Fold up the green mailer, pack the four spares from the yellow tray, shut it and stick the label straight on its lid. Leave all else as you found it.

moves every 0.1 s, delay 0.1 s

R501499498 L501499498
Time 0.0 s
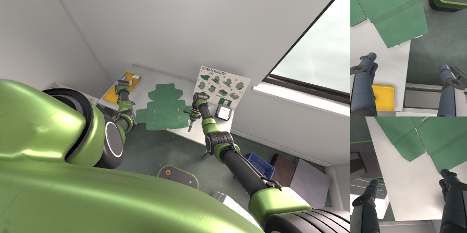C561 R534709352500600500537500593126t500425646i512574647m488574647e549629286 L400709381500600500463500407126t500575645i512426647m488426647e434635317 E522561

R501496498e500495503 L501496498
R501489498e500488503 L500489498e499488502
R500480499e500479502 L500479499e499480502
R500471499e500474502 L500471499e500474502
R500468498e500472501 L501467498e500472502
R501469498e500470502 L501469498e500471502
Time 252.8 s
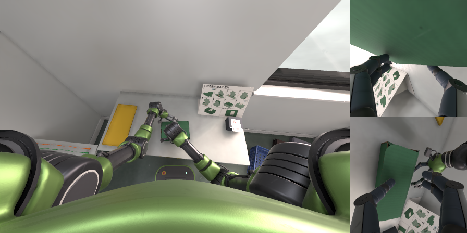C562 R491698322480579558464439571055t500463645i512536647m488536647e557654242 L496725357575563478450575543080t500550645i512452646m488452647e451646282 E500562

R500516525t500503500i500498500m500498500 Li500501501
R500516528t500508499i500494499m500494499
R500516527t500498500i500502500m500502500
R500511520t500498500
Rt500497501m500503501
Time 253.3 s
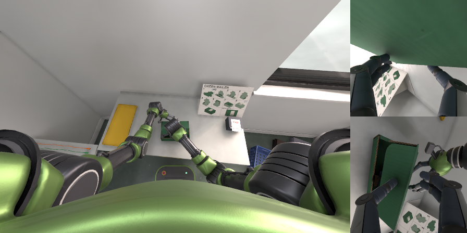C562 R491704332480579557464439571048t500466645i512532646m488532646e553654247 L497725357575563478450575543080t500550645i512453647m488452647e451646282 E500562

Li500499500
hold
R500501502
Rt500501501
R500501502500500500500t500502501
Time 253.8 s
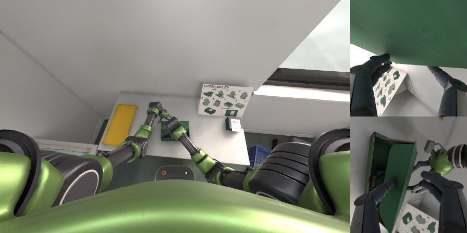C562 R491705334480579557464440571054t500463645i512534646m488534647e552654249 L496725357575563478449575543080t500550645i512453647m488452647e451646282 E500562

R501504501494501500500
R501508500487501500500t500503500
R501512500482502500500 Li500498499
R501516498480502499500
R500521494484501497500t500502500
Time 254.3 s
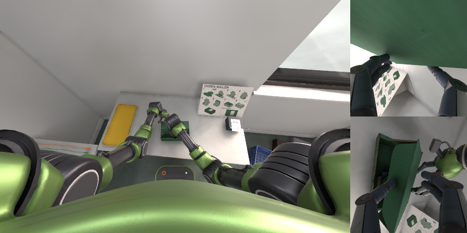C562 R491708334481586547465450579053t500464646i512534646m488534647e549654252 L496725357575563478449575543080t500550645i512452647m488452647e451646282 E500562

R499527489490499495500
R498530485499498496500t500502500
R499530483506498497500
R500523486508498498500 Li500500501
Rt500503499i500496501 Li500501501
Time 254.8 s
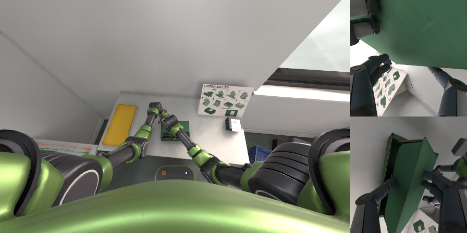C562 R491718329485590540463457582055t500464646i512538646m488534647e546653255 L497725356574563478450575543081t500550645i512451646m488452647e451646281 E500562

Rt500504499i500497501m500498500
Rt500507499i500494500m500495499 Li500501500
Rt500506499
hold
R500501498t500504499i500496500m500498500
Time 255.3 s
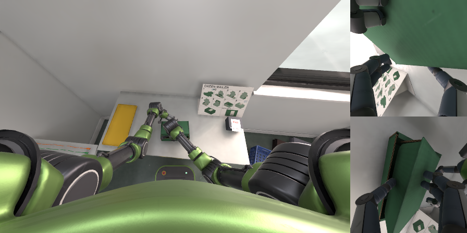C562 R491720328485589544462454580053t500465646i512538647m488533646e548654252 L497725357574563478450575543080t500550645i512452647m488452647e451646282 E500562

R502501496501499500500t500501500i500499500m500499500
R505502494502498499500t500499500i500501500m500501500
R508502492503497499500t500497500i500502500m500502500
R510502491504496499500t500496500i500503500m500503500
R512502490505496499500t500495500i500503500m500504500
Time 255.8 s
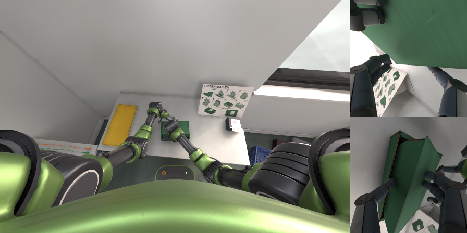C562 R492721327485588545460453579058t500463645i512542647m488535647e550654251 L497725357574563478450575543080t500550645i512452647m488452647e451646281 E500562

R512502490505496499500t500489500i500508500m500511500
R509509487t500490500i500507500m500512500
R505516485t500493500i500506500
R502522485t500498500m500503500
R501525487i500498500m500499500 L500499499
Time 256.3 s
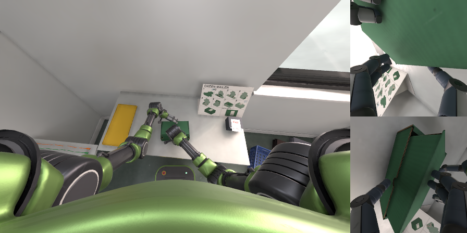C562 R496724323484586549457449575082t500452646i512555646m488549647e554654245 L496725357574563478449575543080t500550645i512452647m488452647e451646281 E500562

R500525489i500496500m500497500
R500524491i500494500m500496500
R500518493i500494501
Ri500494501m500495500
Ri500494501m500495500
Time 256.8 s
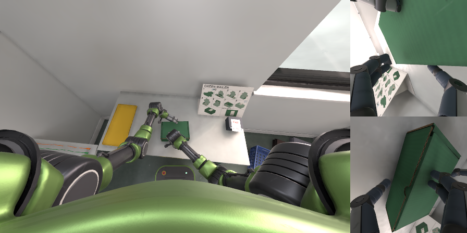C562 R496732320484586549457449574081t500452646i512552646m488549647e555654245 L497725357574563478450575543080t500550645i512452647m488452647e451646281 E500562

Ri500494500m500495500
Rm500494500
hold
R501498498t500503500i500498500m500498500 L499498500t500496500i500503500m500503500
R503484494t500512500i500500501m500499500 L487486507t500494500i500505500m500505500
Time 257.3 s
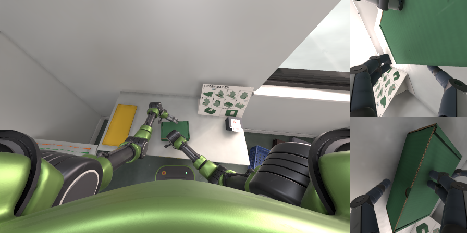C562 R496733320483585549457449574078t500452646i512550646m488547646e555654245 L497725357574563478450575543080t500550645i512452647m488452647e451646281 E500562

R507467488i500501500m500501500 L474471514500499500500
R516454484t500512500m500501500 L465457510498495502500t500495500i500505500m500505500
R524451481t500512500 L463451500496489504500i500502500m500502500
R523463484t500512500 L469454486494483506500t500491500i500506500m500507500
R516478490t500512500 L477459477493479508500t500498500i500501500m500501500
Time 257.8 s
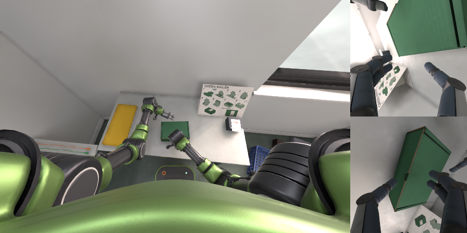C562 R501720315483586549457449575062t500469646i512550646m488547646e560654239 L486713359574564481445574538067t500542645i512458647m488458647e448647279 E500562

Rt500504498i500493500m500493500 L484464471492477508500t500493500i500506500m500506500
Rt500502500i500497500m500497500 L487467470491476509500t500503500i500499500m500499500
Rt500502500i500490500m500489500 L488469472491476508500i500499500
Rt500503501i500488500m500488500 L489471474491477508500t500504500i500498500
Ri500488500m500488500 L492478481493483506500
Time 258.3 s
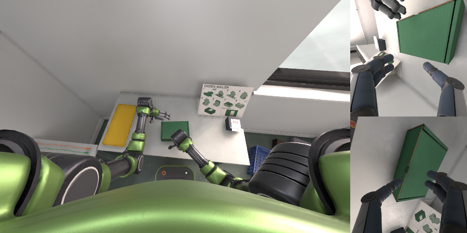C562 R503717314484586549457449575048t500477645i512544646m488540646e563654236 L480699350570571497429570510063t500540645i512460647m488461647e446652265 E500562

Ri500488500m500488500 L496487488
Ri500488500m500488500
Ri500488500m500489500
Ri500488500m500495500 L500499499
Ri500495500m500496500
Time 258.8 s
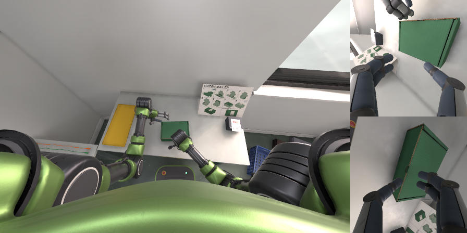C562 R503717314484586549457449575028t500479646i512526647m488523647e563654236 L478695346567574502426567498064t500541645i512460647m488460647e446653260 E500562

Ri500495500
R500499498i500498500 B494501491
B485504475
B478506463
R500498495 B478506463
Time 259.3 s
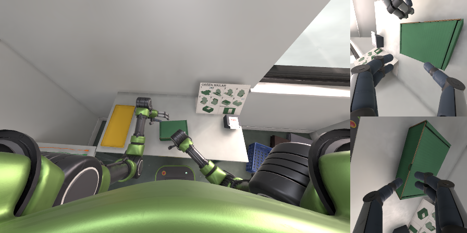C562 R503717312484586548457450575024t500479646i512520647m488520647e563653235 L478696345567574501426567498064t500541645i512460647m488460647e446653258 E500562

B486504477
hold
hold
hold
hold
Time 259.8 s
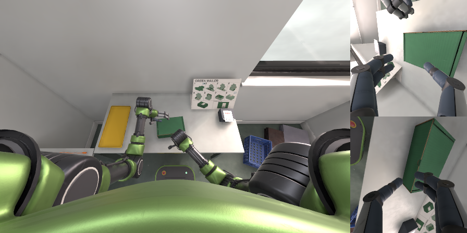C562 R503716314484586549457449574024t500479646i512520647m488520647e563654237 L478695347567574502426567498064t500541645i512460647m488460647e446653262 E500562

hold
hold
hold
hold
hold
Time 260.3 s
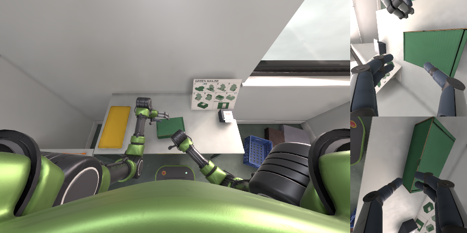C562 R503716314484586549457449574024t500479646i512520647m488520647e563654237 L478695346567574502426567498064t500541645i512460647m488460647e446653261 E500562

hold
hold
hold
hold
R519501509504502501500
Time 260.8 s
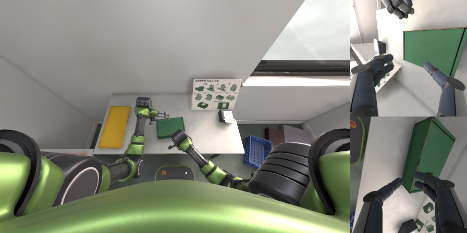C562 R503717313484586549457449575024t500479646i512520647m488520647e563654235 L478695346567574501426567498064t500541645i512460647m488460647e446653260 E500562

R538503521508504503500
R554505531511506504500
R560505535512507504500
R562505535513508504500
R563505535513508504500
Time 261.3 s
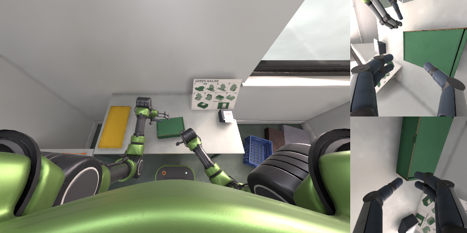C562 R519718323483580558463440571024t500479646i512520647m488520647e564653230 L478695346567574501426567498064t500541645i512460647m488460647e446653260 E500562

R563505535513508504500
R563505535513508503500
R564505533513508503500
R566505530514508503500
R568505526514508504500
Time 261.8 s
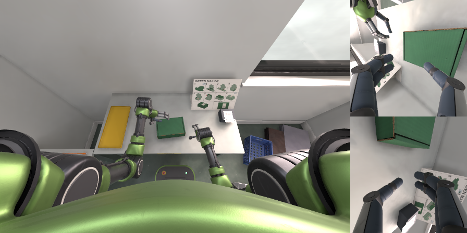C562 R543720338485568572474427563024t500479646i512520647m488520647e559652225 L478695346567574501426567498064t500541645i512460647m488460647e446653260 E500562

R570505521514508504500
R571505515513508504500
R572505510513508503500
R573505506513508503500
R574505502513508503500
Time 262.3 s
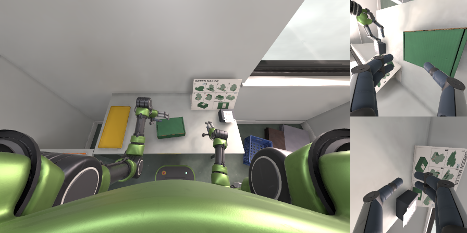C562 R570722345489553584485416552024t500479646i512520647m488520647e551653227 L478695346567574501426567498064t500541645i512460647m488460647e446653260 E500562

R574505500513508504500
R574505498513508504500
R573505497513508504500
R573505497512509503500
R573505497512509503500
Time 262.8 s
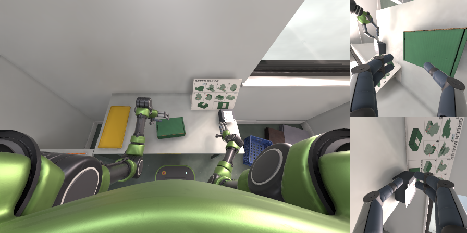C562 R598724346495537593494407537024t500479646i512520647m488520647e549654237 L478695346567574501426567498064t500541645i512460647m488460647e446653260 E500562

R569505496511508503500
R551503497509506503500
hold
R512500498
hold
